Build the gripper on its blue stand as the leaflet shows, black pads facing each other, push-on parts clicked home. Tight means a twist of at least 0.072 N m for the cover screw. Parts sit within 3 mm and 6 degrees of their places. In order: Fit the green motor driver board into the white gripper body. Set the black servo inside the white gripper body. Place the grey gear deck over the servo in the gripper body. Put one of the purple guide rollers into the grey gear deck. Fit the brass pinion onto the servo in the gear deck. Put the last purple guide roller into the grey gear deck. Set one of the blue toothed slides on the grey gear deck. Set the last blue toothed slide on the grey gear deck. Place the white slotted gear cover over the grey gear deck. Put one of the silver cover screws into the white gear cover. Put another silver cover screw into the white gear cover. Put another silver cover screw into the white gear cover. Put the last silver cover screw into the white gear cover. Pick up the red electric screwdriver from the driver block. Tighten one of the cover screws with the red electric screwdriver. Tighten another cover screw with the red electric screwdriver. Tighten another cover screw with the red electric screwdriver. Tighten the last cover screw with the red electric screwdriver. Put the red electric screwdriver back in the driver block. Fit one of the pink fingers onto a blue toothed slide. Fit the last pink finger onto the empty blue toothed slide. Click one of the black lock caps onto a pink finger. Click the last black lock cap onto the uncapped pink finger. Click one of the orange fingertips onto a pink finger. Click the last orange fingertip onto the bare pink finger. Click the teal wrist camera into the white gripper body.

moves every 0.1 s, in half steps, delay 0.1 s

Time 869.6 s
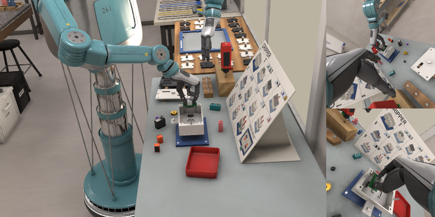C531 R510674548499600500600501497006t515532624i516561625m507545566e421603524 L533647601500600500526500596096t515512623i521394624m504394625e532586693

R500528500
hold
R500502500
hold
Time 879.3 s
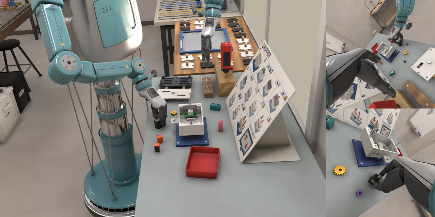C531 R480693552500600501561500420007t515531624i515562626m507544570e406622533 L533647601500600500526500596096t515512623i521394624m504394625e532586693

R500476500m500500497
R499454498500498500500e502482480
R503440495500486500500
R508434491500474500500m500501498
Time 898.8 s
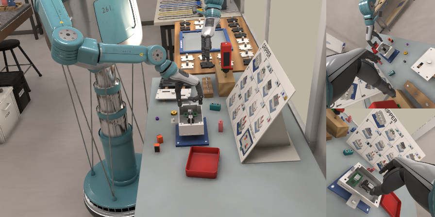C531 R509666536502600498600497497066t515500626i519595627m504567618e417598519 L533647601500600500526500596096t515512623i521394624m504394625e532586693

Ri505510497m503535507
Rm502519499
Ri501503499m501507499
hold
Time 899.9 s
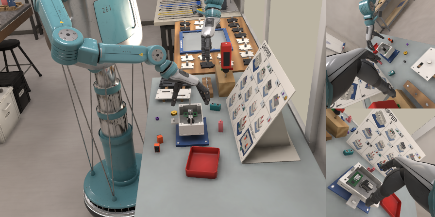C531 R509666537502600498600498497096t515487623i524604625m507606625e417598519 L533646601500600500526500596096t515512623i521394624m504394625e532585694

R494502561502476499500m500499500 L500446500
R491504574502470501500 L500446500
R490506583501466502500e521496506 L500454500
R489508587500464500500 L500466500
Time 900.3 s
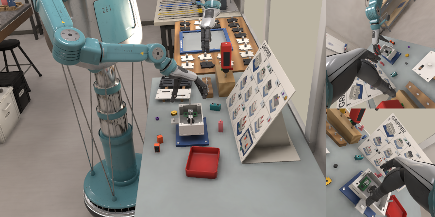C531 R508667550502600500599498516096t515489623i524605624m507605625e419598520 L533635601500600499526501596096t515512623i521394624m504394625e533581694

R488510591500462500500 L500482500
R488510591501462502500
R488512591501462502500
R490514589501464502500
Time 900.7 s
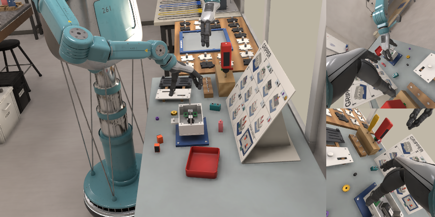C531 R506668567502600500592498540096t515489623i524605624m507605625e424599523 L533632601500600500526500596096t515512623i521394624m504394625e533580695

R488514590501464502500
R488514590500464500500
R488514591500462500500
R489514593501462502500e546500542
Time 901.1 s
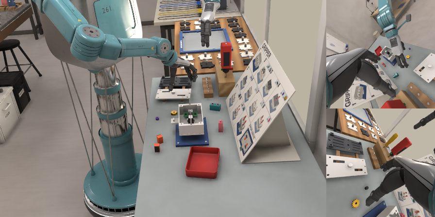C531 R504672589502600500575499566096t515489623i524605624m507605625e434601531 L533632601500600500526500596096t515512623i521394624m504394625e533580694

R488516591501464502500e546502549
R488516591500464500500
R488516591502462499500
R488518591500462500500
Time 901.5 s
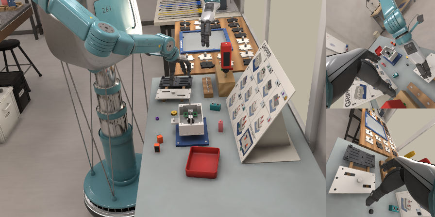C531 R502675609501600500554499584096t515489623i524605624m507605625e443602542 L533632601500600500526500596096t515512623i521394624m504394625e533580694

R488520591500464500500
R488520590500464500500e517536576
R487522581500468500500e505546578
R490522570500472500500e499546578
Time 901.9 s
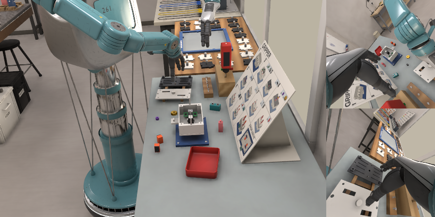C531 R500680629500600501530499595096t515489623i524605624m507605625e448609558 L533632601500600500526500596096t515512623i521394624m504394625e533580694

R494524554500476500500e494538569
R495526539500482500500e493530559
R496528522500490500500e490524543
R498528507500496500500e490518528
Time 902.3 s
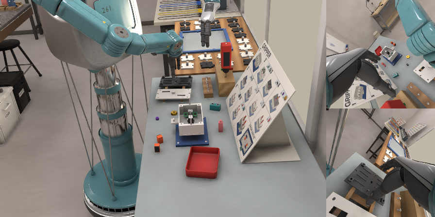C531 R498685639500600501514499599096t515489623i524605624m507605625e447616571 L533632601500600500526500596096t515512623i521394624m504394625e533580694

R500520500
R502506499499500498500
R500500500
hold
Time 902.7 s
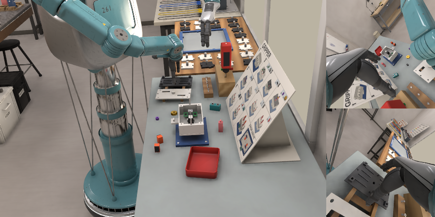C531 R498688640500600500513500599096t515489623i524605624m507605625e446617573 L533632601500600500526500596096t515512623i521394624m504394625e533580695

R500502500
R502512499
R502520499
R502526499
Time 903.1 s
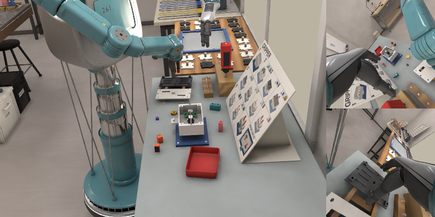C531 R498690640500600500513500599096t515489623i524605624m507605625e446618574 L533632601500600500526500596096t515512623i521394624m504394625e533580695

R501528498
R500522500
R500514500
R500506500
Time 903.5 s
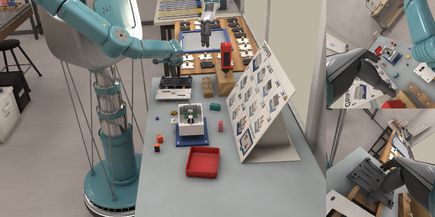C531 R499695640500600500513499599096t515489623i524605624m507605625e445619577 L533632601500600500526500596096t515512623i521394624m504394625e533580695

hold
hold
Rt500505501i500495501m500497500
Rt500507501i500493501m500495500
Rt500507501i500493500m500495500
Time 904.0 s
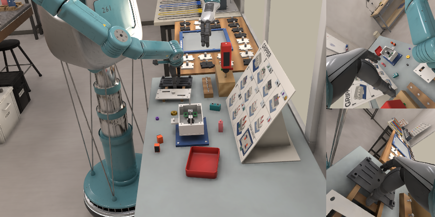C531 R499695639500600500513500599096t515491623i523602625m506604625e445619578 L533632601500600500526500596096t515512623i521394624m504394625e533580695

Ri500495500m500495500
Rt500498500i501500500m500495500
Ri500501500m500495500
Rm500495500
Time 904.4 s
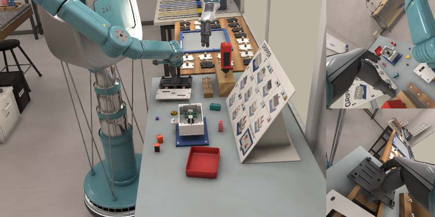C531 R499695639500600500513500599088t515494625i524598625m506597625e445619578 L533632601500600500526500596096t515512623i521394624m504394625e533580695

Rm500495500
Rm500495500
Rt500505501i500498500m500499500
Rt500510502i500496501m500499500
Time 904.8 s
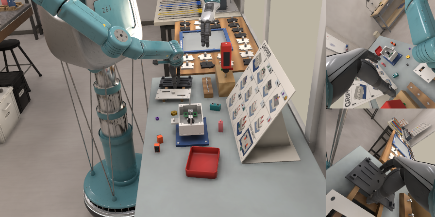C531 R499695639500600500513500599089t515492624i524599625m506593625e445619578 L533632601500600500526500596096t515512623i521394624m504394625e533580695

Rt501514502i500494501m500497500
Ri500495501m500494500
Ri500495501m500492500
Rt500509502
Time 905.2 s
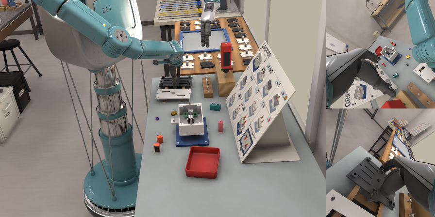C531 R499695639500600500513500599084t515496625i524595626m506594625e445619578 L533632601500600500526500596096t515512623i521394624m504394625e533580695

hold
hold
R500480500
R499462498
R501458489500504500500
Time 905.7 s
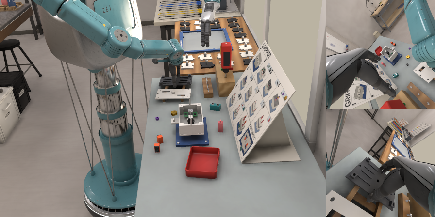C531 R498691639500600500513500599084t515495625i524594626m506594625e445618575 L533632601500600500526500596096t515512623i521394624m504394625e533580695

R502464480500512500500t499511501i500497500
R507466460501522502500
R508468443501528502500
R511468428500532500500e484486421
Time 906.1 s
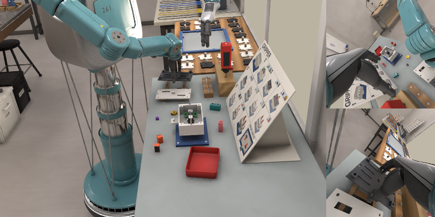C531 R499685633500600500525500597084t515496625i524595626m506594625e444617567 L533632601500600499526501596096t515512623i521394624m504394625e533580695

R511470419500534500500
R511472415501536502500
R511472415501536502500
R510474415500536500500
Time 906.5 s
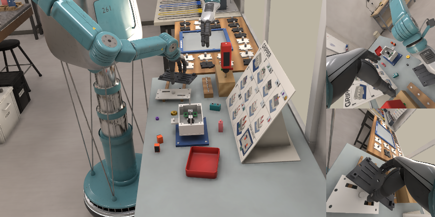C531 R501678616499600500549500587084t515496624i524595626m506594625e439615550 L533632601500600499526500596096t515512623i521394624m504394625e533580695

R510476415500536500500
R511478413500536500500
R513478412500536500500
R511478413501536502500
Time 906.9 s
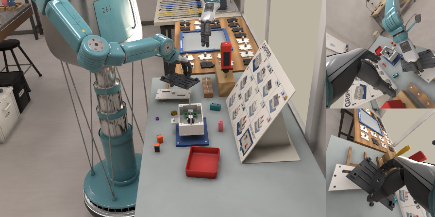C531 R503673597500600501570500571084t515496624i524595626m506594625e431613539 L533632601500600499526501596096t515512623i521394624m504394625e533580695

R510480411499536502500
R512482409498538501500
R512482409499538498500
R512484410500536500500
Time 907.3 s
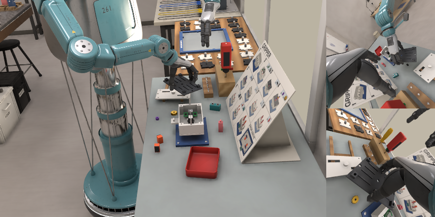C531 R505668575500600501589500546084t515496624i524595626m506594625e422610529 L533632601500600499526501596096t515512623i521394624m504394625e533580695

R512486409500536500500
R511488407498536501500
R512490409498536501500e481486481
R511494413500534500500e487488485
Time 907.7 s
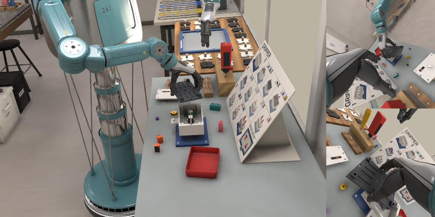C531 R507666558499600501597500524084t515496624i524595626m506594625e417609526 L533632601500600500526500596096t515512623i521394624m504394625e533580695

R511500419499532498500e488494489
R509510433498526499500
R506518446498522501500
R503524470500516500500
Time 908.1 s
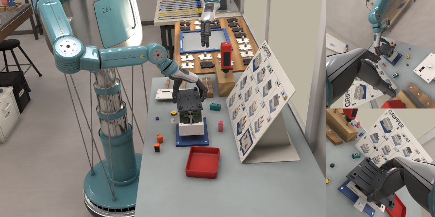C531 R509668540500600500600500500084t515496624i524595626m506594625e415608524 L533632601500600500526500596096t515512623i521394624m504394625e533580695

R501526489500508500500
R501516498
hold
R500500500
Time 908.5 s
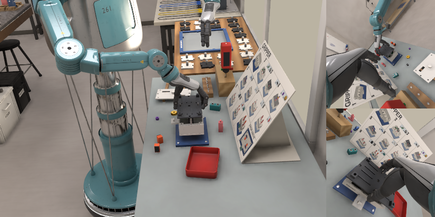C531 R509671539500600500600500497084t515496624i524595626m506594625e415609525 L533632601500600500526500596096t515512623i521394624m504394625e533580695

hold
hold
R502500499498500499500
R504500499497500497500
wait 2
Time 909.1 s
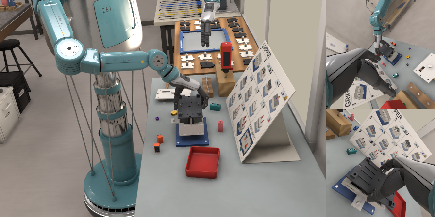C531 R510671539501600499600499497084t515496624i524595626m506594625e415610525 L533632601500600500526500596096t515512623i521394624m504394625e533580695

hold
R502502499
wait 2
R501500502
hold
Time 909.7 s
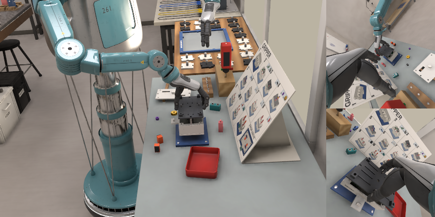C531 R510672539501600499600499497084t515496624i524595626m506594625e415610525 L533632601500600500526500596096t515512623i521394624m504394625e533580695

hold
hold
R500500500502500501500
R500502500
R500502500
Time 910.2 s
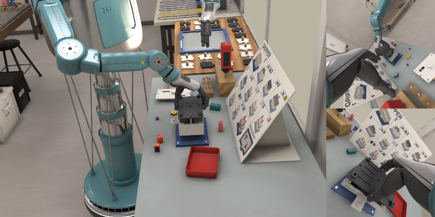C531 R510672539501600500600499497084t515496624i524595626m506594625e415610525 L533632601500600500526500596096t515512623i521394624m504394625e533580695

hold
R500504500
hold
hold
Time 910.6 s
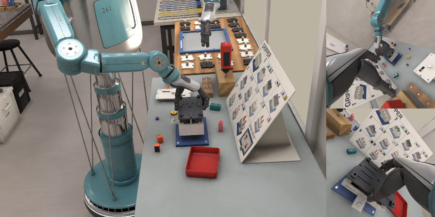C531 R510673539501600500600499497084t515496624i524595626m506594625e416610526 L533632601500600500526500596096t515512623i521394624m504394625e533580695

hold
R498500501t500509502i499496501
R498502499
R499504498
R500504500
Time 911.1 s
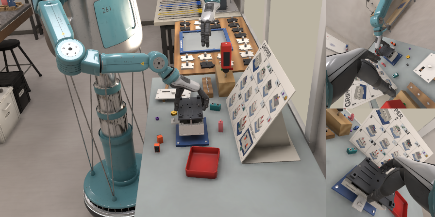C531 R510673539501600500600499497084t515495625i523594626m506594625e415610526 L533632601500600500526500596096t515512623i521394624m504394625e533580695

R501504502
R500504500
hold
hold
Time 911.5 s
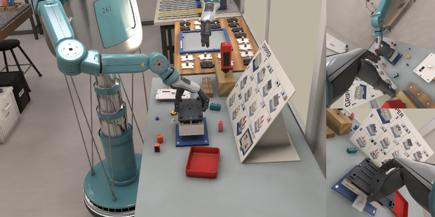C531 R510674539501600500600499497084t515495625i523594626m506594625e416610526 L533632601500600500526500596096t515512623i521394624m504394625e533580695

hold
R500508500
R500514500
R500518500
R500518500
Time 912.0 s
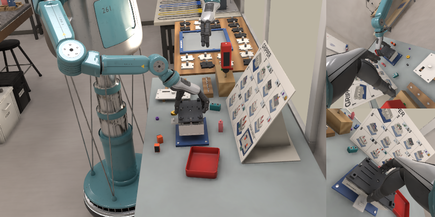C531 R510676539501600500600499497084t515495625i523594626m506594625e416611527 L533632601500600500526500596096t515512623i521394624m504394625e533580695

R500512500
R500506500t500507501i500498500m500495500
Rt500502500i500499500m500498500
Rt500499500i500501500m500501500
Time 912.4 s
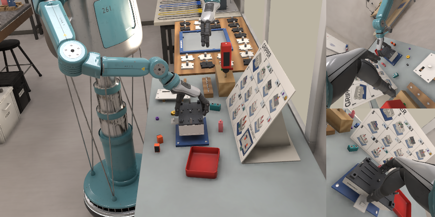C531 R510678539501600500600499497085t515495625i523595626m506594625e416612528 L533632601500600500526500596096t515512623i521394624m504394625e533580695

Rt500499500i500501500
Rt500498500i500502500m500502500
Rm500502500
hold
Rt500501500i500501500m500502500
Ri500503500m500505500
Rm500504500
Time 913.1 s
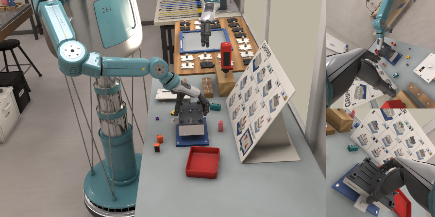C531 R510678539501600500600499497090t515493624i523598626m506598625e416612528 L533632601500600500526500596096t515512623i521394624m504394625e533580695

Ri500502500
hold
hold
R500478500
R500454500
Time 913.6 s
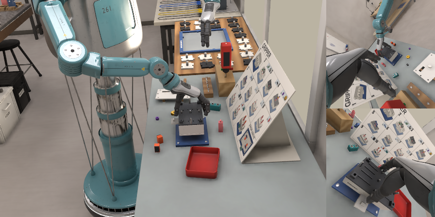C531 R510678539501600500600499497093t515493624i523601626m507601625e416612528 L533632601500600500526500596096t515512623i521394624m504394625e533580695

R500440500
R500444500
R500466500i500501500
hold
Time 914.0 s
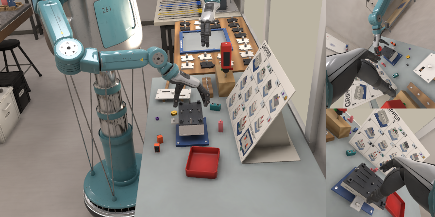C531 R510666539501600500600499497093t515493624i523601626m507601625e415608524 L533632601500600500526500596096t515512623i521394624m504394625e533580695

hold
Rt500499500
hold
Ri499500500m499494500
Rt500498500i496502499m498472493
Rt501497499i494503498m499449472
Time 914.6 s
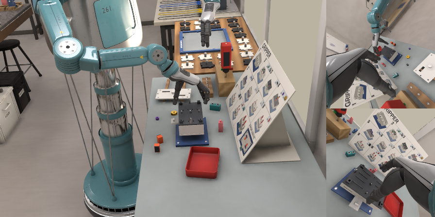C531 R510666539501600500600499497092t515492624i523602626m506597625e415608524 L533632601500600500526500596096t515512623i521394624m504394625e533580695

Rt501497499i494504498m500453457
Ri496504498m503474462
Rm501492479
Rt500499500m500497492
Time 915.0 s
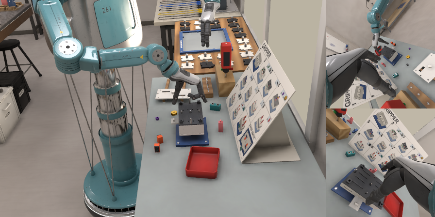C531 R510666539501600500600499497069t515489623i516602625m506545582e415608524 L533632601500600500526500596096t515512623i521394624m504394625e533580695

Rt500499500m500499494
hold
R497500503500498500500t500502501i499498500
R484496517498494499500t499508501i499493500
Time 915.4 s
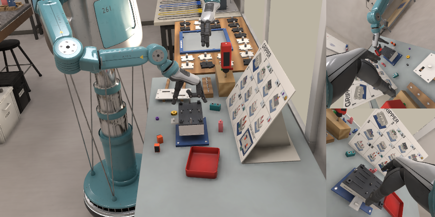C531 R510666539501600500600499497069t515488623i516601625m506543574e415608524 L533632601500600500526500596096t515512623i521394624m504394625e533580695

R468494533495488497500t500511501i500491500
R451494553495482497500t500513501i500493499e467500489
R441500566496480499500i500492499e464502490
R432514571496482499500t500505499i500490500e459512496
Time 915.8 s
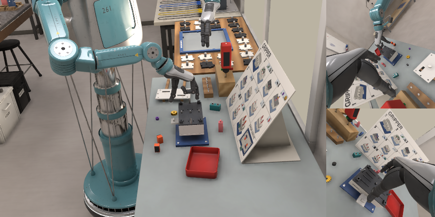C531 R504665546502600497600498505054t515498626i515591626m506543574e410608522 L533632601500600500526500596096t515512623i521394624m504394625e533580695

R426528571498484501500t500503498i500488500
R425544561502486501500t500508499i500488500
R427558550503490503500t500510500i500488500
R438568536503492503500t500511500i500495500
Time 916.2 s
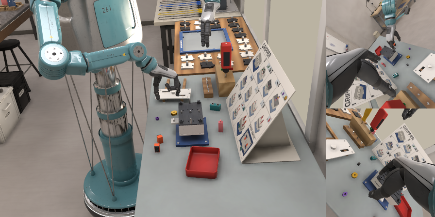C531 R487672562503600496598498518036t515508624i515576626m506543574e398614524 L533632601500600500526500596096t515512623i521394624m504394625e533580695

R449572524505494503500t500511500i500495500
R464570511505496503500t500510500i500496500
R478562505503498503500t500502500i500498500
R490550503t500502499i500493499m500500499
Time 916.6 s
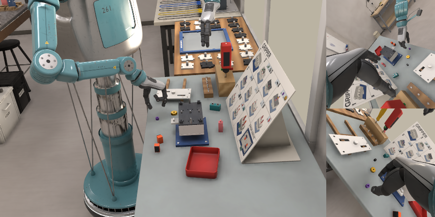C531 R477687566501600499598500522020t515521625i515569626m506543574e393618527 L533632601500600500526500596096t515512623i521394624m504394625e533580695

R496536501t500501500i500499500m500501500
R499520498t500504500m500500501
R500506500t500504500
Ri500497499m500500501
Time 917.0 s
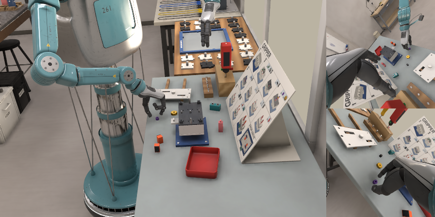C531 R476693567500600500598500522018t515522624i516568626m506544574e393620529 L533632601500600500526500596096t515512623i521394624m504394625e533580695

Ri499500500
R500502500
R503512497i500502500
R505522494
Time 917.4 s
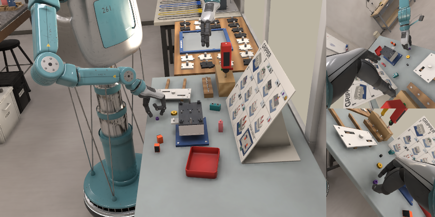C531 R476694566500600500598500522016t516525624i515568625m506543575e393620529 L533632601500600500526500596096t515512623i521394624m504394625e533580695

R503522497502500499500
R500516500
R500508500
hold
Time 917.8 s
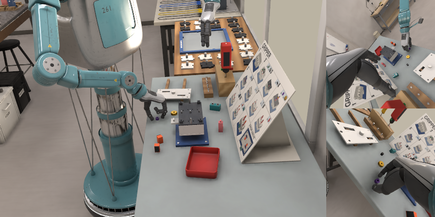C531 R477697566500600501598499522016t515525624i516568625m506543575e394621530 L532632601500600500526500596096t515512623i521394624m504394625e533580695

Rt500503500i500498500m500500498
Rm500500497
Rm500500497
R498502499t500504500i500498500m500500497
R499498498m500500497
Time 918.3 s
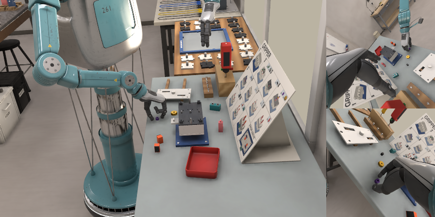C531 R477697566500600501598500522014t515526624i516566625m506544571e394621530 L533632601500600500526500596096t515512623i521394624m504394625e533580695

Ri500498500
R500498500t500503500i500498500
hold
Rt500501500m500500505
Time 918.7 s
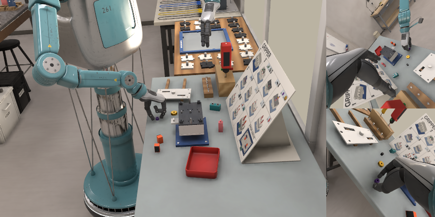C531 R477697566500600500598500522009t515529624i516564625m506544569e393621530 L533632601500600500526500596096t515512623i521394624m504394625e533580695

Rt500504500i500496500
hold
Rt500504500i500496500
Rt499504500i500496500
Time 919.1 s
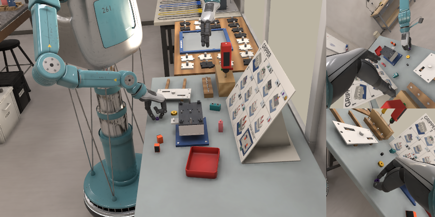C531 R477697566500600500598500522003t516533624i516560625m506544574e393621530 L533632601500600500526500596096t515512623i521394624m504394625e533580695

Rt499504500i500496500
Rt500502499i500498499
Rt501502499m500500498
Rm500500497
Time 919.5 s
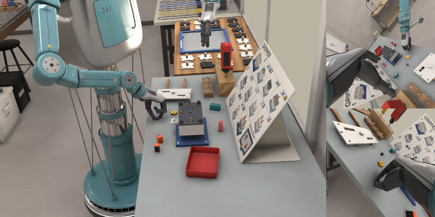C531 R477697566500600500598500522002t515534624i516559625m506544574e393621530 L533632601500600500526500596096t515512623i521394624m504394625e533580695

Rt501504499i501496499m500500497
Rt500504499m500500497
hold
hold
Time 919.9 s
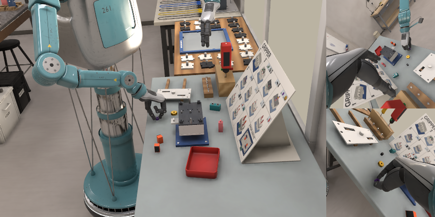C531 R477697566500600500598500522002t515534624i516559625m506544570e393621530 L533632601500600500526500596096t515512623i521394624m504394625e533580695

R500476500
R503450497e502476479
R512430486501498502500
R523422474
